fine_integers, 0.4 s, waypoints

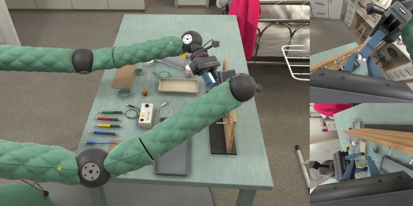R 1064 -174 242, 8 79 -61, 0 -61 -79, 34. L 1057 -158 232, 20 -87 -44, -91 -34 26, 34. Base. Camera 638 -993 978, 16 73 -67, 97 -24 -4
106385,-17360,24233,-22261,395,-872,3395,105724,-15757,23172,18702,-10892,9183,3395,0,0,0

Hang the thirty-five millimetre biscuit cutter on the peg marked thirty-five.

106442,-17316,24217,-22261,414,-899,5253,105666,-15791,23187,18685,-10906,9169,2499,5,-2,2
